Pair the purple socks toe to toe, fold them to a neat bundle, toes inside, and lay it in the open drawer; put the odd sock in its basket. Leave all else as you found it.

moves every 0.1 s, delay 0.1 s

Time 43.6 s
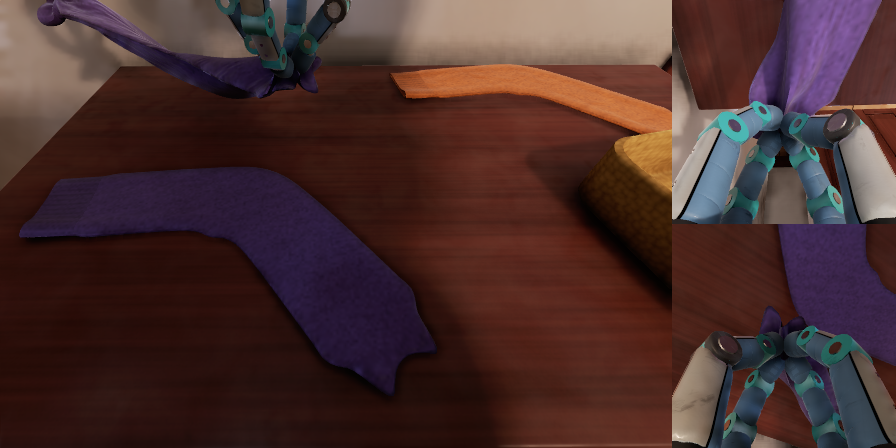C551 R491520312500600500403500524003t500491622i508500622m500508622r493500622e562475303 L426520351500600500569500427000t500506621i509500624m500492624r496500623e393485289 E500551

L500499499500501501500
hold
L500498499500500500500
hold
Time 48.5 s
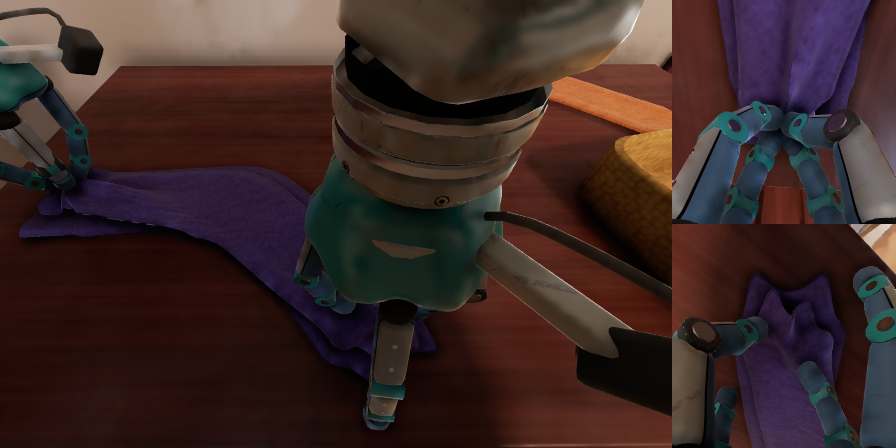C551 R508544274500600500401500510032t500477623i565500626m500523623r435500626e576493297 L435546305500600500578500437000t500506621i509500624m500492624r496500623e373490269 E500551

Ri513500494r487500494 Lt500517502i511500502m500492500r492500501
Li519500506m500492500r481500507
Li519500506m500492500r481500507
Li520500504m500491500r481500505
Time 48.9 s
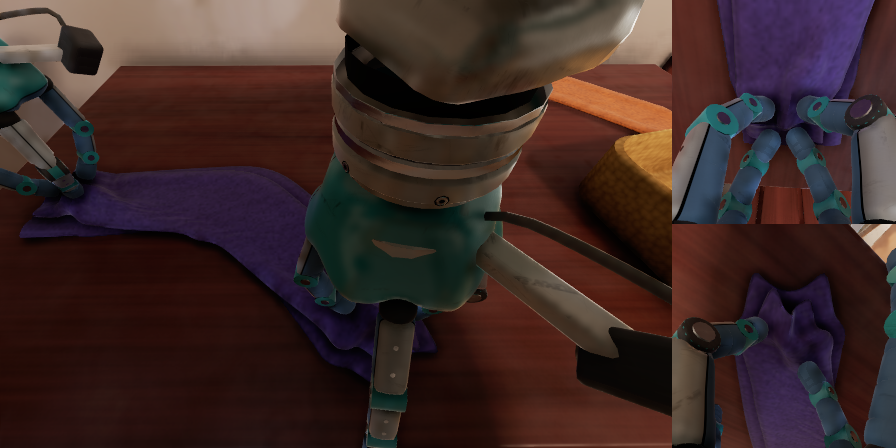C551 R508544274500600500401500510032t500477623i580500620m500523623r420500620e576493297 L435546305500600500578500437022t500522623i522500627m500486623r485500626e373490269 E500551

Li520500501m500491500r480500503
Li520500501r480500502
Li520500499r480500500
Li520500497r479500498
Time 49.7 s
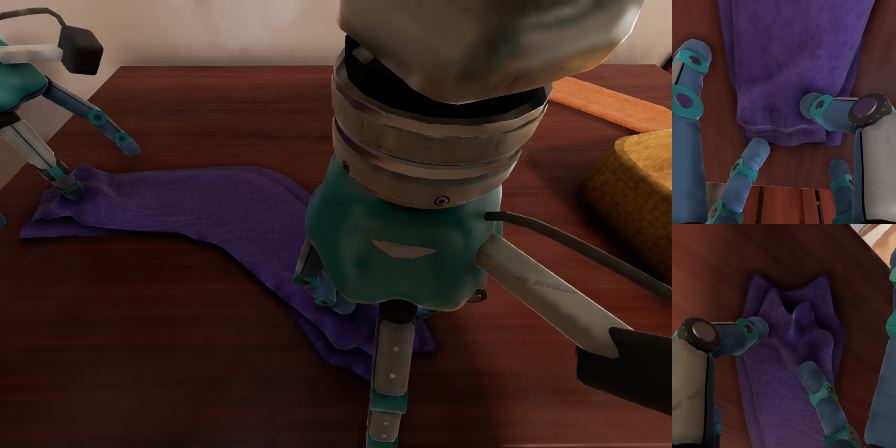C551 R508544274500600500401500510032t500477623i581500619m500523623r419500619e576493297 L435546305500600500578500437033t500523623i567500626m500476623r438500627e373490269 E500551

R501492499500504500500 L500489499500498500500i512500494r486500494
R501487498500510500500 L499482499500494500500r488500494
R502490496500519500500 L497485497500485500500
R503495495501528500500 L495492495500477500500
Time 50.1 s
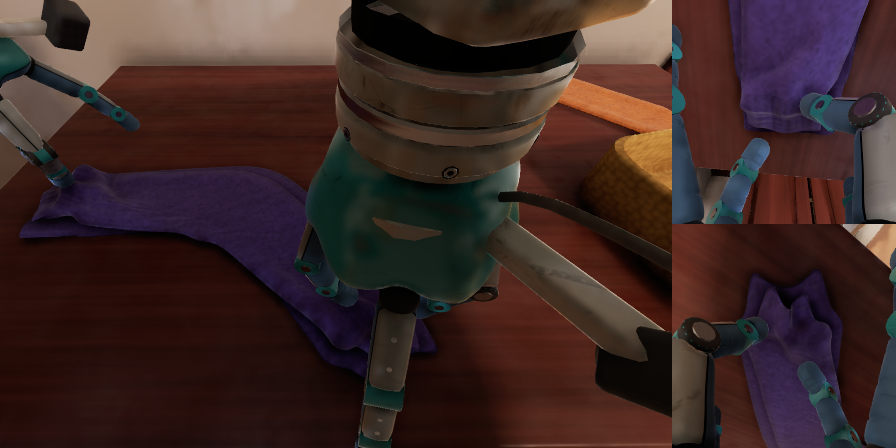C551 R508541274500600500402500521032t500477623i581500619m500523623r419500619e577493298 L435541305500600500582500443033t500523623i580500620m500476623r422500621e373488269 E500551

R503498494501533500500e501500499 L494496495500474500500
R503499494500534500500e501499500 L494496496500473500500
R503502495500531500500e502502499 L494495496500473500500
R503506495500526500500e502500500 L494496495500474500500
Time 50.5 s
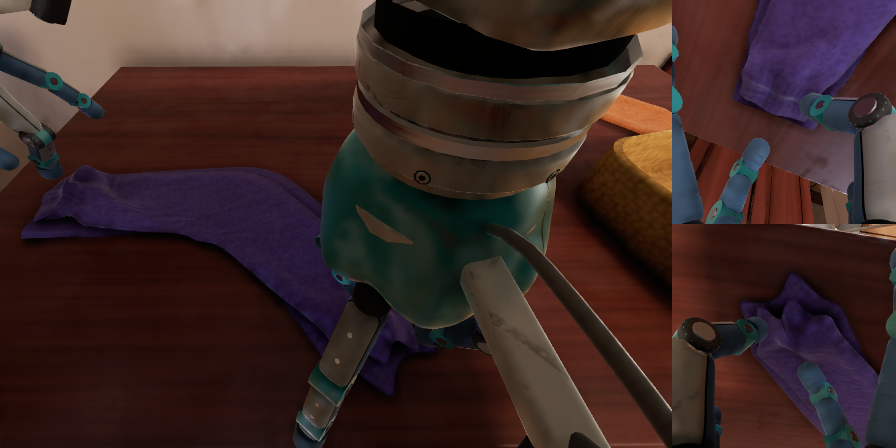C551 R510541272500600500423500564032t500477623i581500619m500523623r419500619e577494297 L433539303500600500598500479033t500523623i581500619m500476623r419500619e371489266 E500551

R502512497500515500500e502500499 L495496496500477500500
R500517499 L496497496500482500500
R500518500 L498498498500490500500
R500515499
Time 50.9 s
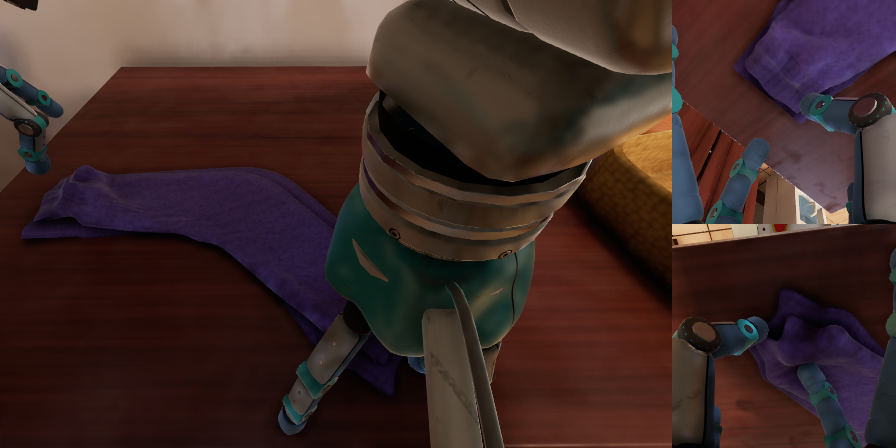C551 R510547271500600499437501577032t500477623i581500619m500523623r419500619e578495296 L431539302500600500599500510033t500523623i581500619m500476623r419500619e369489264 E500551

R500508499
R501504499500500500500 L500499499500500500500
hold
hold
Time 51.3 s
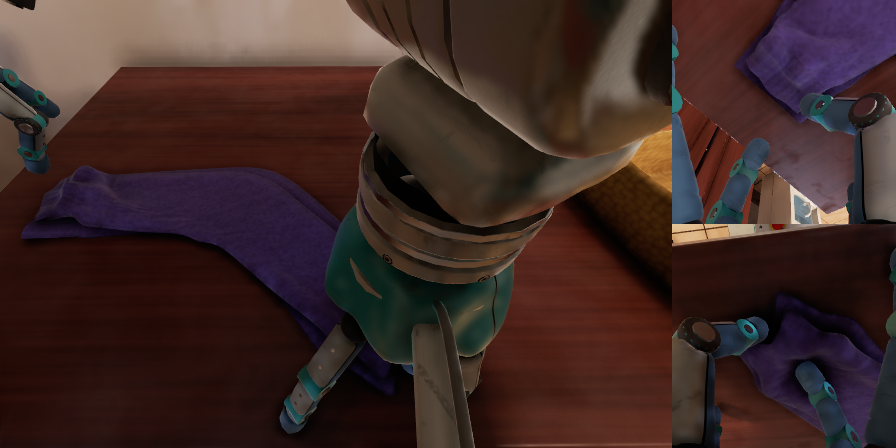C551 R510550272499600501437499577030t500477623i581500619m500521621r419500619e579497295 L430539302500600500599500511033t500523623i581500619m500476623r419500619e369490264 E500551

Rt500508500m500492501
Rt500518497m500489499
Rt500519496m500489499
Rt500520493m500488497
Rt500516493m500488496
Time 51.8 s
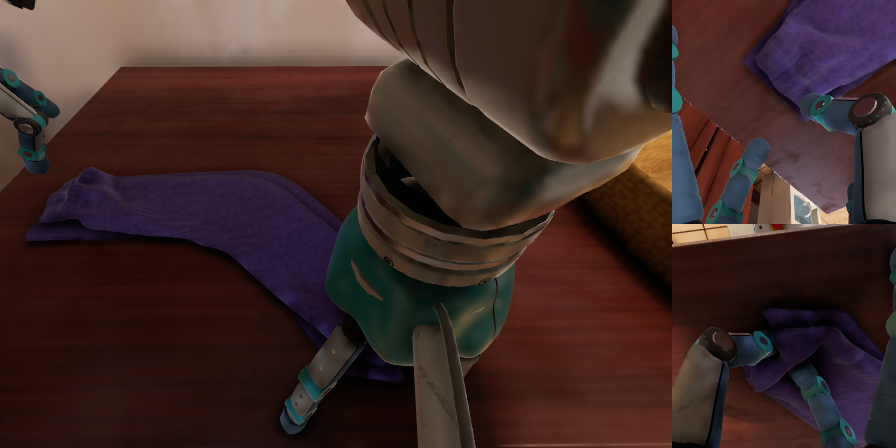C551 R510550271499600500437499577006t500492621i581500619m500511620r419500619e579497295 L430539302500600500599500511033t500523623i581500619m500476623r419500619e369490263 E500551

R501501498t500511494m500488495
Rt500509494
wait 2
Rm500487494
R500497500
R499489501
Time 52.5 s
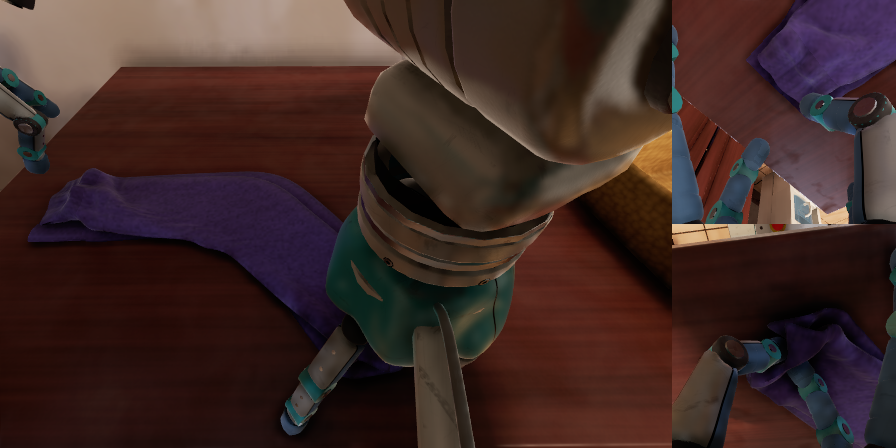C551 R510550271499600500437499577001t500496621i581500619m500510620r419500619e579497295 L430539302500600500599500511033t500523623i581500619m500476623r419500619e369490263 E500551

R496479504m500487494
R493470508500499500500m500486493
R489467513500497500500
R485467518500495500500
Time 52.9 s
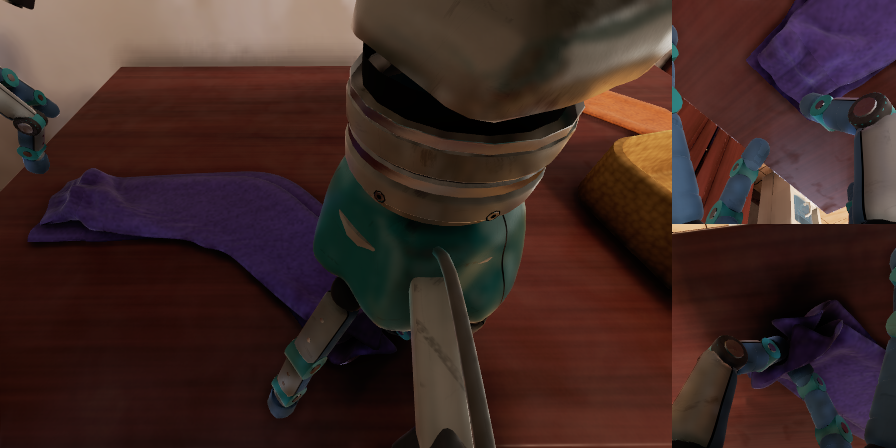C551 R509542273500600500436500577001t500495622i581500619m500509621r419500619e577493297 L430538302500600500599500511033t500523623i581500619m500476623r419500619e369490263 E500551

R481471523500492500500
R476476527500490500500
R473483530500489499500
R470492530500488500500
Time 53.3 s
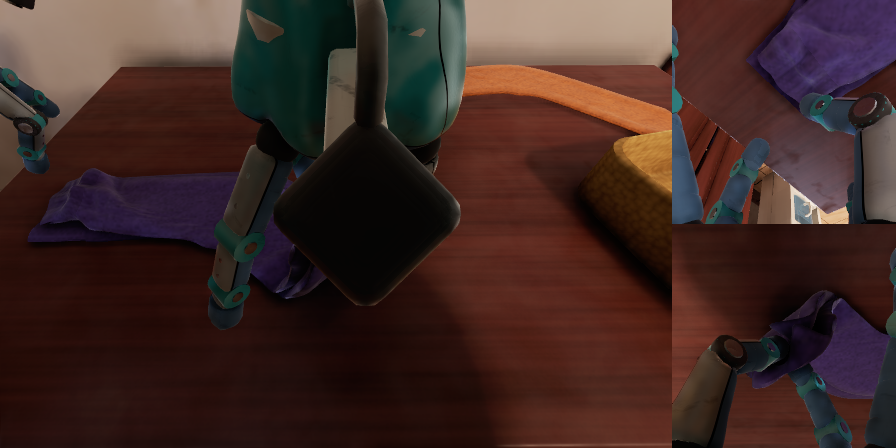C551 R500530283500600500428500569001t500494622i581500619m500509621r419500619e570484301 L430539302500600500599500511033t500523623i581500619m500476623r419500619e369490263 E500551

R467501528500488500500
R466509524501489500500
R467515519501491500500
R472519515501493501500
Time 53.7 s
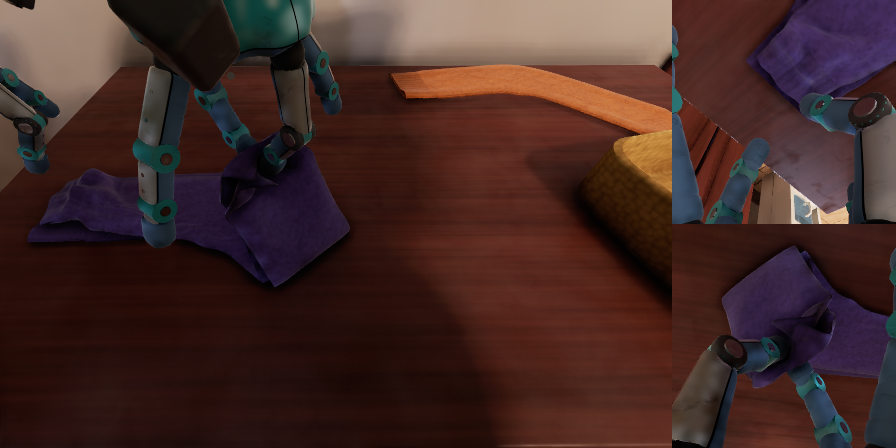C551 R486530296500600499417501556001t500495622i581500619m500509621r419500619e558480301 L430539302500600500599500511033t500523623i581500619m500476623r419500619e369490263 E500551

R478521511500495501500
R482522508500496500500
R486520507501497500500
R489517505501497500500
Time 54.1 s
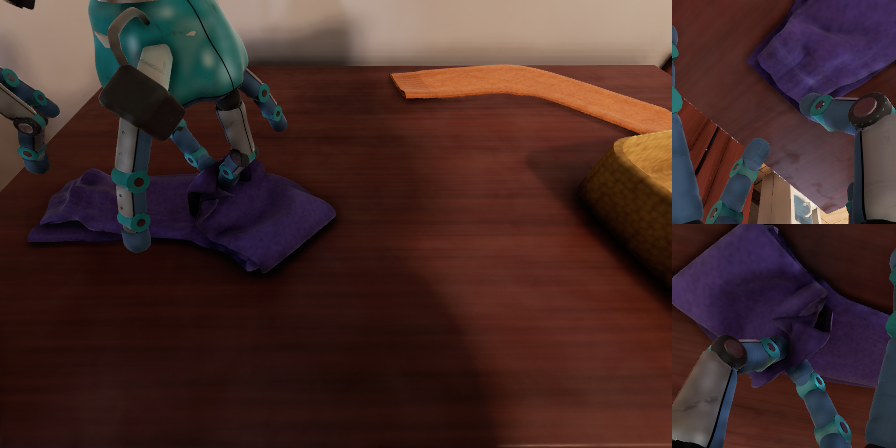C551 R475539301500600499412501548001t500495622i581500619m500509621r419500619e547482298 L430539302500600500599500511033t500523623i581500619m500476623r419500619e369490263 E500551

R493511503
R497504501
hold
hold
